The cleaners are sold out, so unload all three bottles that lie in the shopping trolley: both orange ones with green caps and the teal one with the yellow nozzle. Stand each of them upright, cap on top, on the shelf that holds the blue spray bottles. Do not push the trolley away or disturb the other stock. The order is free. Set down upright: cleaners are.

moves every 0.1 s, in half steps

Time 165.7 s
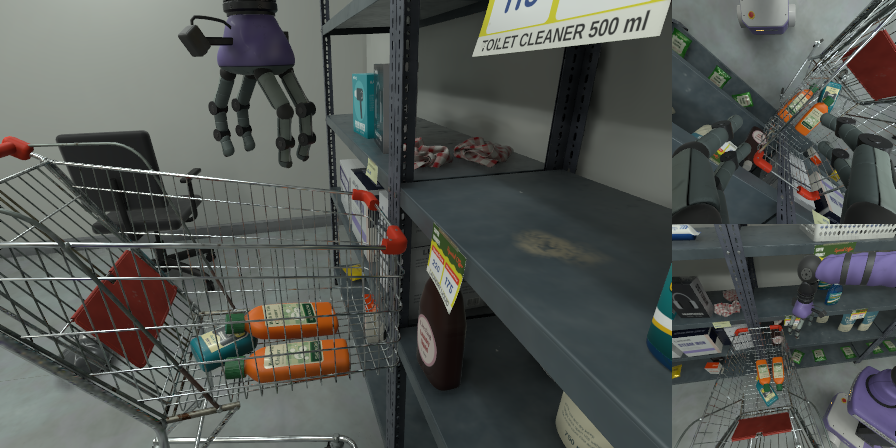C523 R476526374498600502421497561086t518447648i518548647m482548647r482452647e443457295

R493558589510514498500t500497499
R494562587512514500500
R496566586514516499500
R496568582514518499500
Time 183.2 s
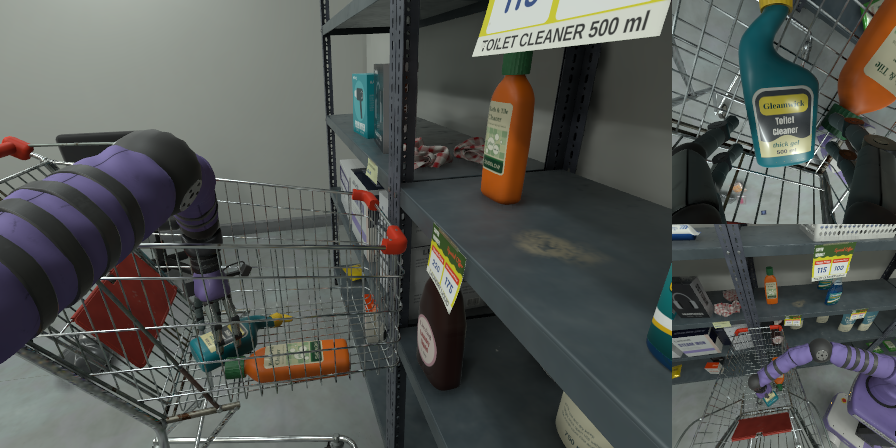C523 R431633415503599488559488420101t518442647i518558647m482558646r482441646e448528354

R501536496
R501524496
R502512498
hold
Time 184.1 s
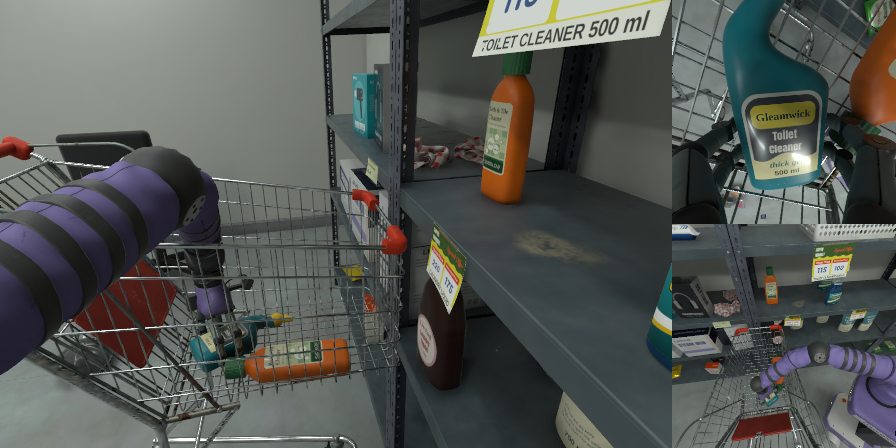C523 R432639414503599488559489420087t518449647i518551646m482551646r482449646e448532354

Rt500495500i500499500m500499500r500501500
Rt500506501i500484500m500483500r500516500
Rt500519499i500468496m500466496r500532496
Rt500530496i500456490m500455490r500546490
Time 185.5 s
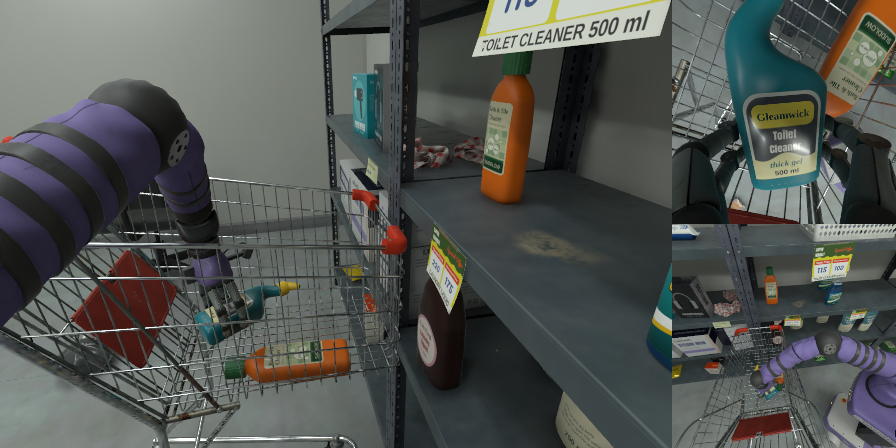C523 R440618414516599495556487418077t518452647i518545647m482546647r482453647e447511349

R557408489514504467500
R559408489516504466500
R559404487516506466500
R555404489514506469500
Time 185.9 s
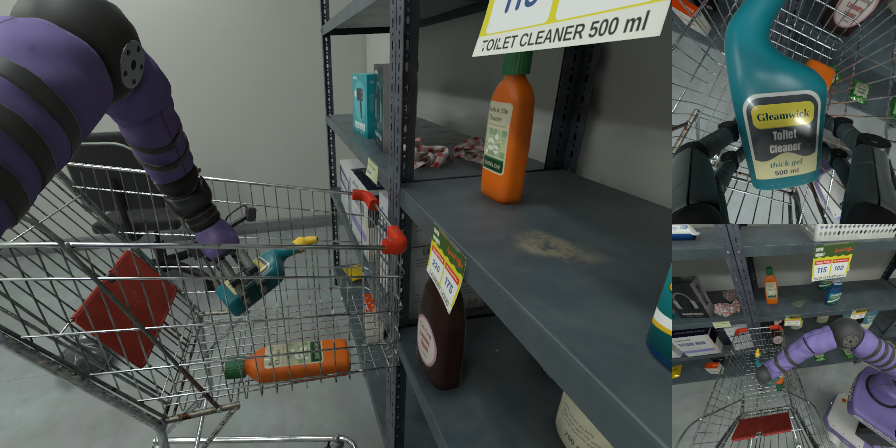C523 R453598412540592505549484414077t518452647i518545647m482546647r482453647e443493341

R553406490515506471500
R555404489517506470500
R555404489517506470500
R557408489517506470500e473456466
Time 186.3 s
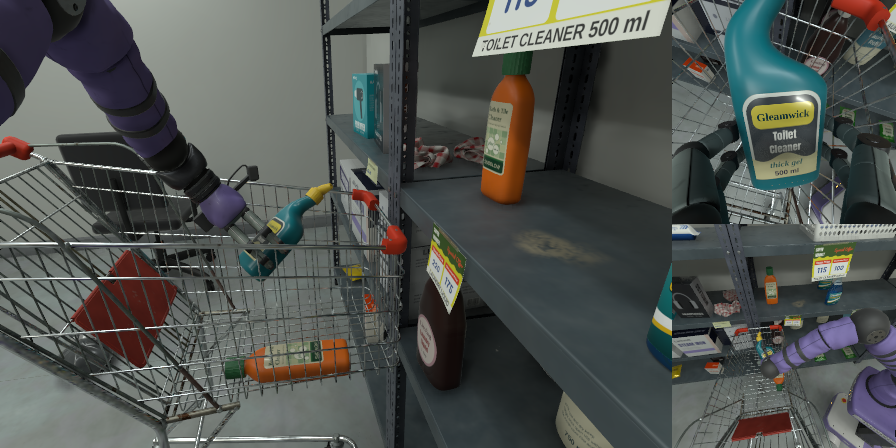C523 R466577410559580513541485410077t518452647i518545647m482546647r482453647e438481333

R561410490516508468500
R561410488516508468500
R564414486516508468500
R567420479517510470500
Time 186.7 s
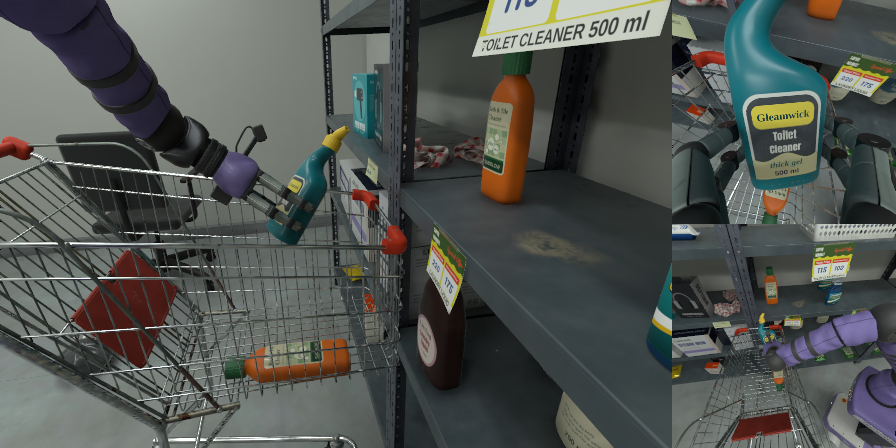C523 R481558407576562518533488406077t518452647i518545647m482546647r482453647e434474326

R569430468516510468500
R574444453514512469500
R576460439512514469500
R578474430512514469500
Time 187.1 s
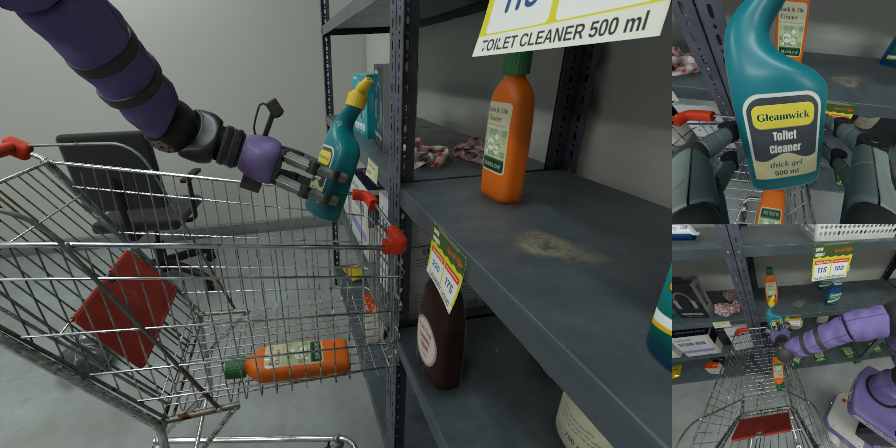C523 R498545398590540517522492403077t518452647i518545647m482546647r482453647e434469321

R578482428512514469500
R577484426511516471500
R574486429511516471500
R569486434511514473500
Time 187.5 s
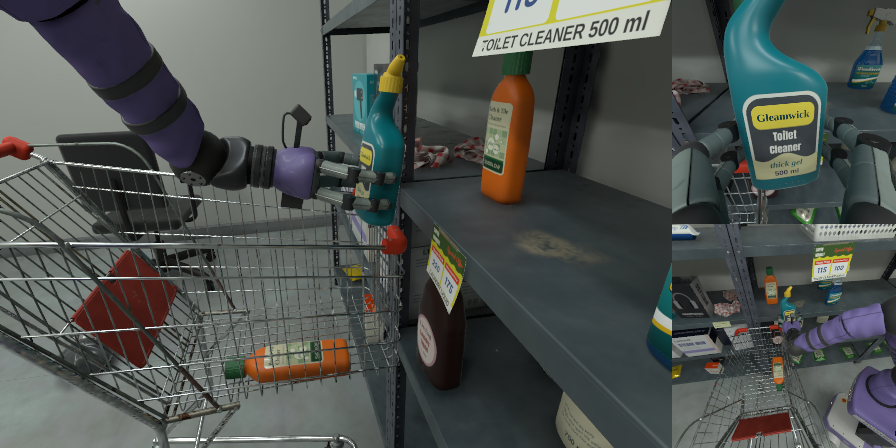C523 R515541382598518509509497400077t518452647i518545647m482546647r482453647e436470321

R560488444510512478500
R547488456507510482500
R524492477
R507496493502502498500
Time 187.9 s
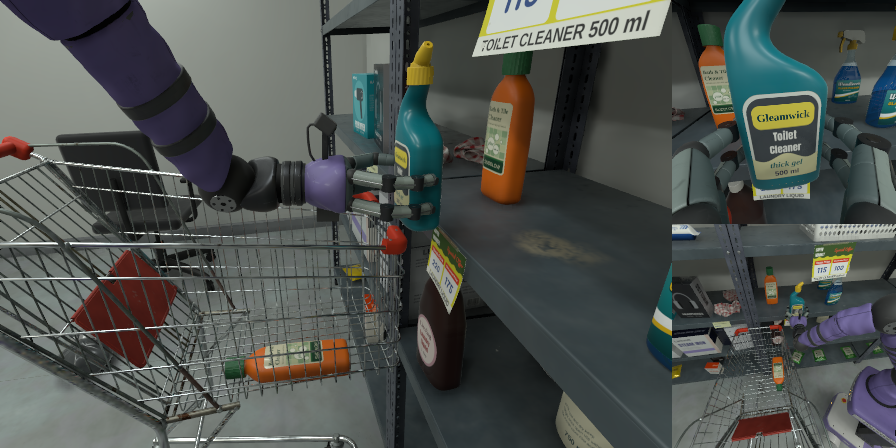C523 R526539372600505503503502400077t518452647i518545646m482546647r482453647e439472323

hold
hold
R515498501
R536500505
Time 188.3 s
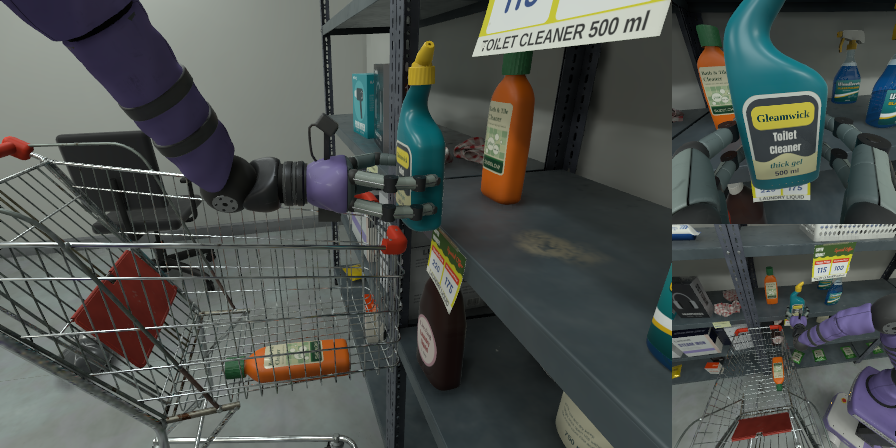C523 R527539372600505503503502400077t518452647i518545646m482546647r482453647e440472323

R565502508
R583504510
R592504513498500502500
R588508512
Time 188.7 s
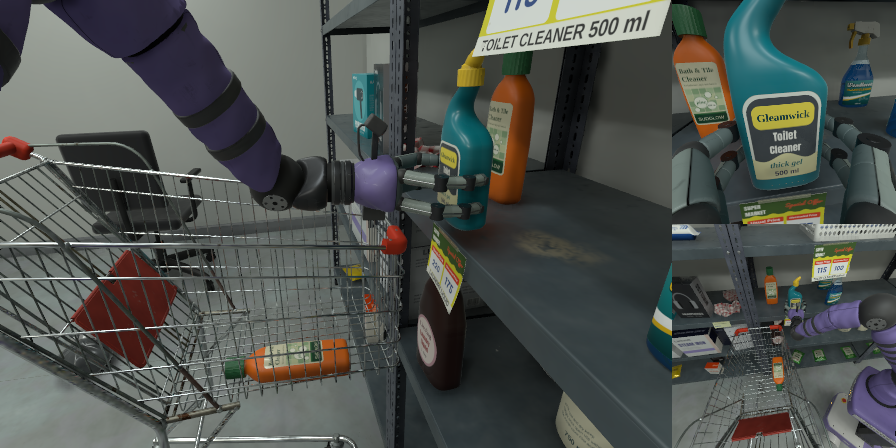C523 R544540375600506502502502400077t518452647i518545646m482546647r482453647e448477326

R569514509
R548518507
R527518505
R513516502
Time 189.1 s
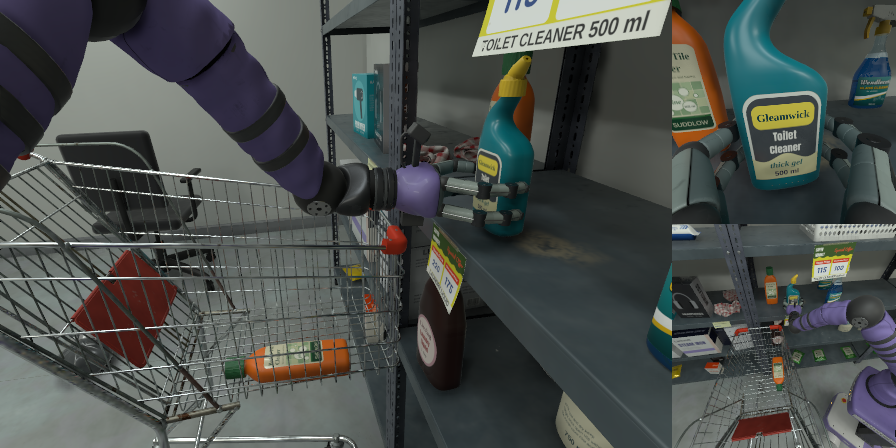C523 R556545376600506502502501400077t518452647i518545646m482546647r482453647e454483330

R504510499
R500504500
hold
hold
R498502500t500513500i500479498m500478498r500523498
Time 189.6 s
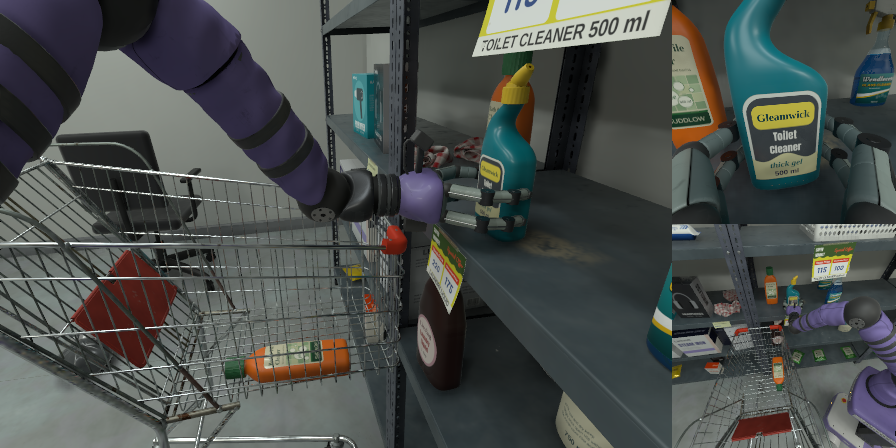C523 R556546377600506502502502400077t518452647i518545646m482546647r482453647e455484331

Rt499500500i500499500m500500501r500500501
Rt500499500i500501500m500501500r500499500
Rt500499500i500501500m500501500r500499500
Rt500498500m500500499r500499500
Rt500498500i500500501m500501500r500499500
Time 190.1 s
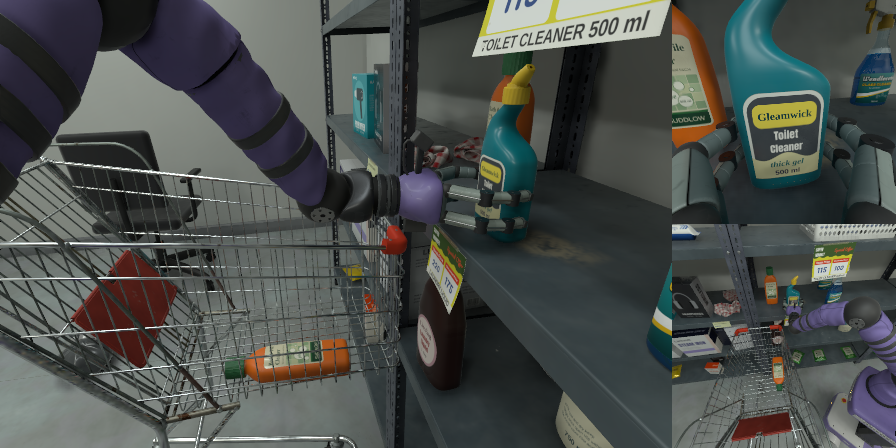C523 R556546377600506502502502400085t518449647i518549647m482550647r482450647e455484331

Rt500493500i500507500m500506500r500493500
Rt500494500i500508500m500507500r500493500
Rt500497500m500505500r500495500
Ri500502500r500499500
